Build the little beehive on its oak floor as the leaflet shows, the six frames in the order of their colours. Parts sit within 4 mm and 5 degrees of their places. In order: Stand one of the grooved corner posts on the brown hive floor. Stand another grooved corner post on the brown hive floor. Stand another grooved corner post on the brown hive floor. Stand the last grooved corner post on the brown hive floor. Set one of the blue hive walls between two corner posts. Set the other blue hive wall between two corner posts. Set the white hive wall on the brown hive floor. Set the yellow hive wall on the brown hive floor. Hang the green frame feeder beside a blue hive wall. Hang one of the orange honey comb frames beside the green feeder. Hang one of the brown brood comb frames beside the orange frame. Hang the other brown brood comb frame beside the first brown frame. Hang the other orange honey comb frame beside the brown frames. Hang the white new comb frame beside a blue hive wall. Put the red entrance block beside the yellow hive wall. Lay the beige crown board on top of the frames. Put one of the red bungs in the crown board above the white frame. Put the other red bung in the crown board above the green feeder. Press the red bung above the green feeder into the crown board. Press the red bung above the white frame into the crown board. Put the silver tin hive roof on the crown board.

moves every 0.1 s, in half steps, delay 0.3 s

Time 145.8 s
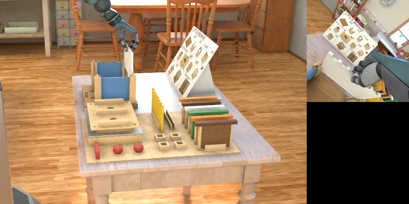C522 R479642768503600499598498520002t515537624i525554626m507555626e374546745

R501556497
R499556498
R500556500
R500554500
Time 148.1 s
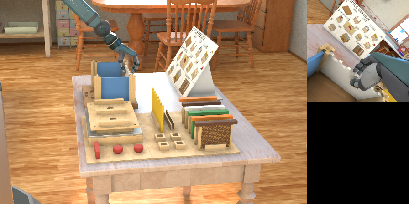C522 R479667767503600501599497516019t515530624i524564625m506564626e382560746

R521440508498498504500
R524456508497498507500
R515478505498498504500
hold
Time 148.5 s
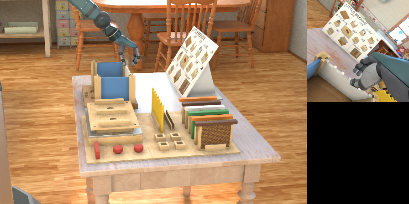C522 R479657767503600501599497516019t515530624i524563625m506564626e379554746

hold
hold
hold
hold
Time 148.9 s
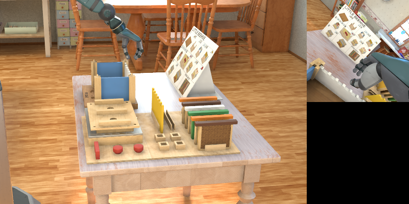C522 R482651768500600500598500517019t515530624i524563625m506564626e379555746

R500502500
hold
hold
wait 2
B494500500
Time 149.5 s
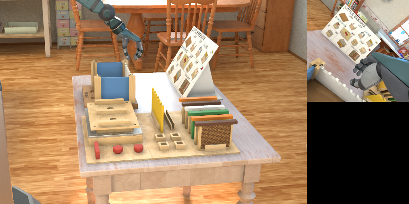C522 R482651768500600500598500517019t515530624i524563625m506564626e379555746

B484500500
B472500501
B461500501
R501500497 B452500501
B444500501
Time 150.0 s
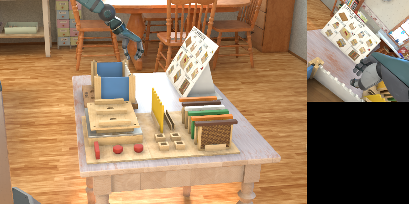C522 R483651766500600500598500517019t515530624i524563625m506564626e380555743

B438500502
B434500502
B432500502
B432500501
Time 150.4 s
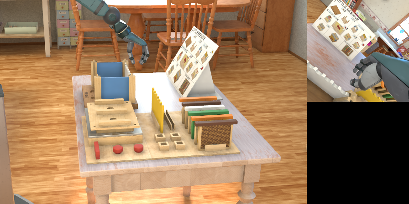C522 R490651748500600500598500517019t515530624i524563625m506564626e387555725

B435500501
B439500501
B445500501
B452500501
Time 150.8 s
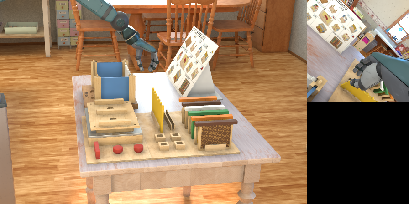C522 R501651722500600500598500518019t515530624i524563625m506564626e397555699

B462500501
B473500501
B484500501
hold
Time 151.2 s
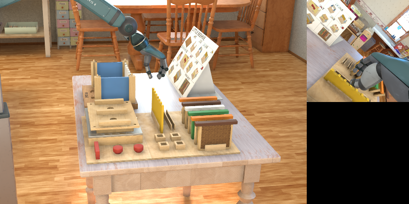C522 R509651700500600500598500518019t515530624i524563625m506564626e406555677

hold
hold
hold
hold
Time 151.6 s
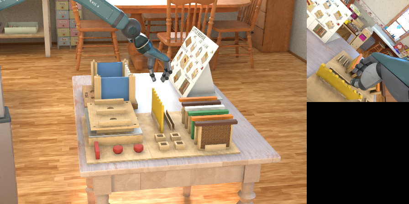C522 R512651693500600500598500518019t515530624i524563625m506564626e409555670

R498538501
R499576503
R499588503
R501574502
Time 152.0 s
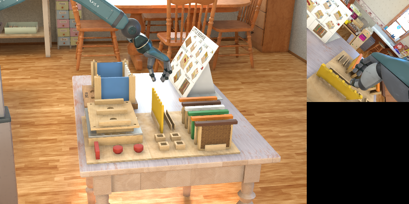C522 R512651693500600500598500518019t515530624i524563625m506564626e409555670

R500554500
R497540499
R500522500
hold
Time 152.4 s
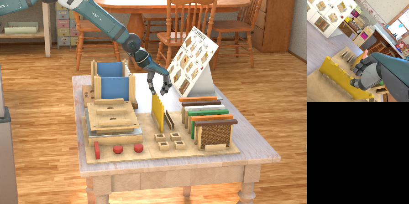C522 R512667694500600500598500518019t515530624i524563625m506564626e413564671

hold
R498498501
Rt500505500i500495500m500494500
hold
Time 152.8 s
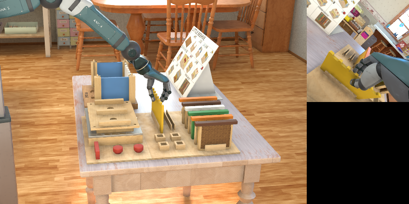C522 R512673694500600500598500518019t515530624i524563625m506564626e414568671

R500500500t500505500i500495500m500494500
Rt500505500i500495500m500494500
Rt500505500i500495500m500494500
Rt500501500i500494500m500499499
Rt500502500i499498500m500498499
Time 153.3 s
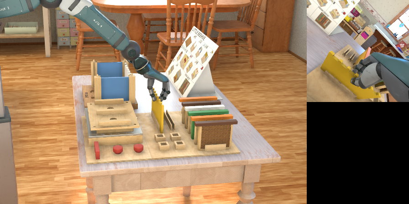C522 R512673694500600500598500518009t515534624i524559625m506558626e414568671

Rt501510496i499497498m500495497
Rt502518494i498494497m499491497
Rt503522491i498491496m499490495
hold
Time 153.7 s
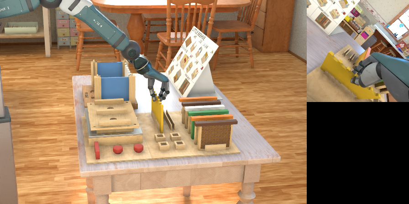C522 R512672694500600500598500518006t515534625i524555626m506555626e414568671

Rt502520492m499489494
R500496500m499489495
R500478500
R502454499
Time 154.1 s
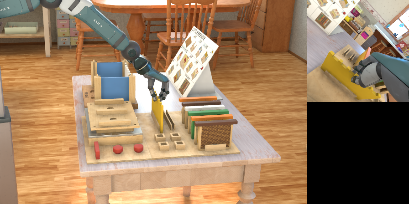C522 R512673694500600500598500519003t515537624i524555625m506555626e414568671

R501432497
R499416498
R500402500
R500394500
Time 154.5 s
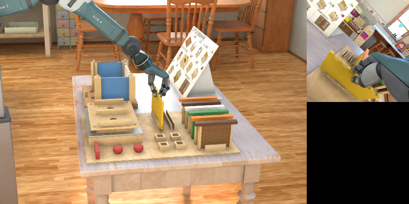C522 R512666694500600500598500518003t515537624i524555625m506555626e413565671

R498390501
R494392502
R469406508500498500500
R442428513500496500500
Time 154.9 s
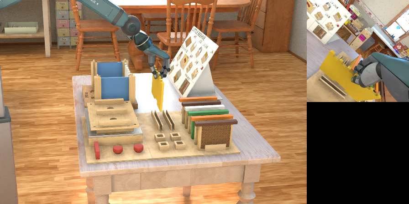C522 R512646694500600500598500518002t515537624i524555625m506554626e408553670

R416460518500494500500
R400486519499494503500
R392502517499494503500
R389504516501492502500
